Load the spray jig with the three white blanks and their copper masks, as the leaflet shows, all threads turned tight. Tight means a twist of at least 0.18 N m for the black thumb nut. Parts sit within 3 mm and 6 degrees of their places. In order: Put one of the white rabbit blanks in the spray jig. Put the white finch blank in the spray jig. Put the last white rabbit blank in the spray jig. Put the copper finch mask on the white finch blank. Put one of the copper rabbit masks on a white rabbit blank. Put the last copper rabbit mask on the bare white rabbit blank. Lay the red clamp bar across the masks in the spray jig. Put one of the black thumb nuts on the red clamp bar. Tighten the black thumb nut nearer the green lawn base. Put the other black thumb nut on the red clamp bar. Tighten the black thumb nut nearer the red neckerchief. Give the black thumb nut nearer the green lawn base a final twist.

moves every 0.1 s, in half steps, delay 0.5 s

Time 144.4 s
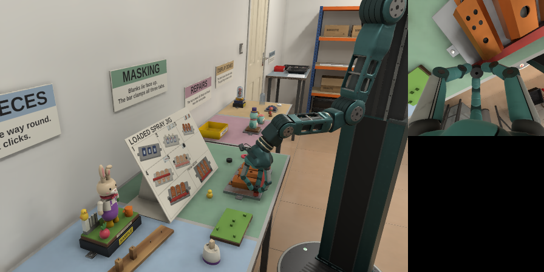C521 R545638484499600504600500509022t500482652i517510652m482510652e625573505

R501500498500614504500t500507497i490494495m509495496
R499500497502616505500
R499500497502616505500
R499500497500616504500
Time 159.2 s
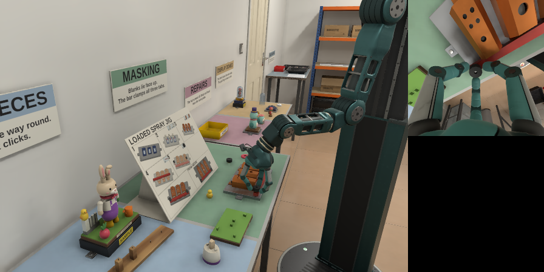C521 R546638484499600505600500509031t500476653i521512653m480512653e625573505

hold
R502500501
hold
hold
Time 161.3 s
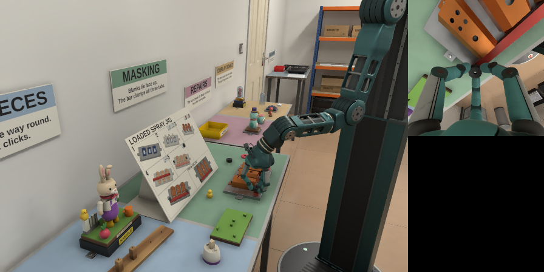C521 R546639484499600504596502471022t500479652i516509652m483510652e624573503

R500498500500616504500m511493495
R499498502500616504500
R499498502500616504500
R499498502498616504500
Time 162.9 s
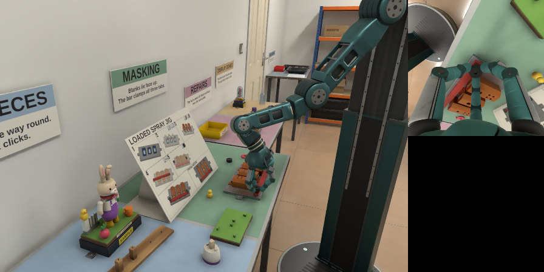C521 R545639484500600505414497550022t500480652i516509652m483510653e592559501

R503500499499616506500
R503498499500616509500
R503498499500614509500
R503498499500606509500
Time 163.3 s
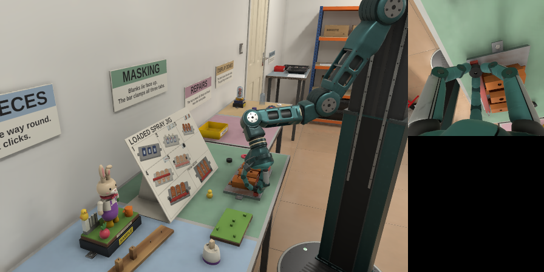C521 R546639484500600505480495598022t500480652i516509652m484510652e607567506

R503498499499596506500
R501498498499566506500
R501498498500530504500
hold
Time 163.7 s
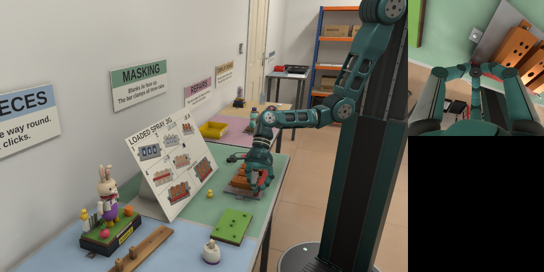C521 R546639484501600505560496580022t500480652i516509652m484509652e621572507

hold
R500492500t500508497m509494495
R500484500499494502500t500504499i496497498m504497498
R500482500500462500500t500500499i501500500m499500500
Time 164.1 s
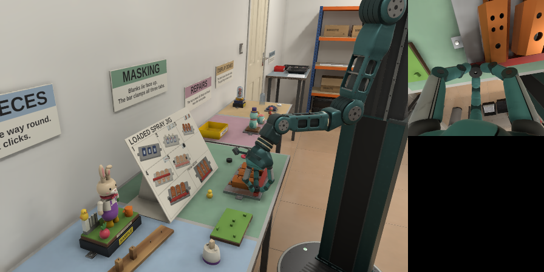C521 R546639484500600504590498543022t500480652i516509652m484509652e625573506

R500482500501426498500t500500499
R500488500501408498500t500498500i501501500m498501500
R500500500500406496500t500496500i504502500m496502500
R496510500500404496500t500497500
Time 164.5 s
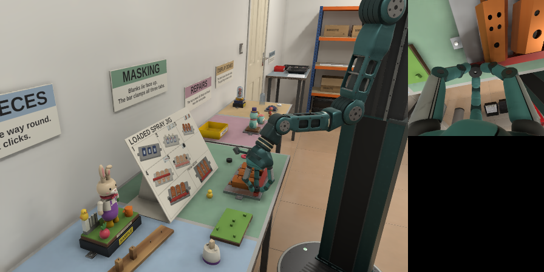C521 R546638484500600504590498544022t500479653i516509653m484509652e626573506

R496518500500410496500
R498514499499444497500
hold
R501500503500498500500
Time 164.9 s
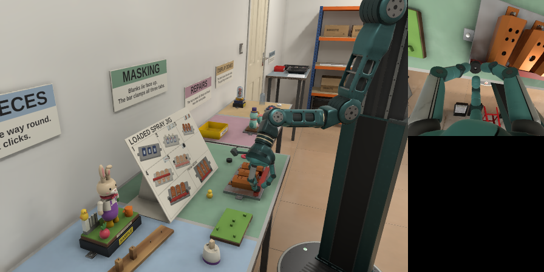C521 R546636484499600505549496587026t500477652i518510653m482510652e620572507

hold
R500500500500500500500t500502500i498499500m502499500
Rt500504500i496497500m504498500
Rt500504500
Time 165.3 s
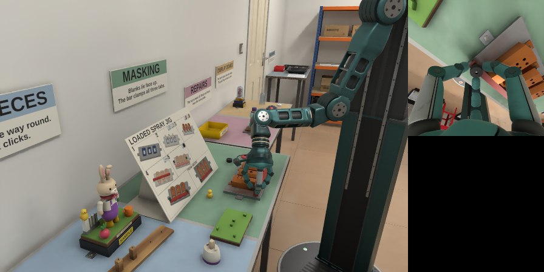C521 R546638484499600504509496600030t500476652i520512652m480512652e613570507

Rt500504500i495497500m504498500
Rt500502500i500500499m499500500
Rt500502499i495497498m504498498
Rt500506497i491495495m509495496
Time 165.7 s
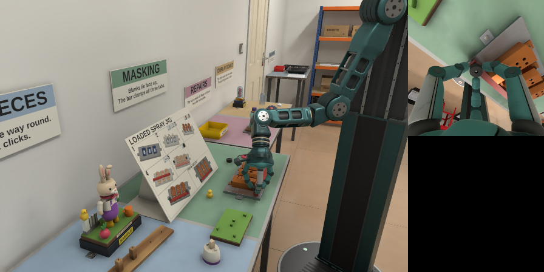C521 R546638484499600504509496600027t500478652i519511653m481511652e613570507

Rt500508496i487493494m512493494
R500500500500506500500m511494495
R500500500501538503500
R500500500501574503500
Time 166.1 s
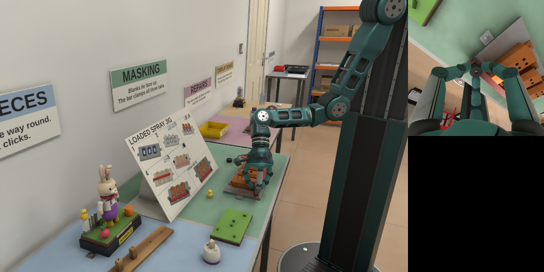C521 R546638484499600504509496600024t500480652i518510653m483510652e613570507

R502500501500592504500
R502500501500594504500
R502500501500594504500
R502500501500588504500
R500500500500556504500
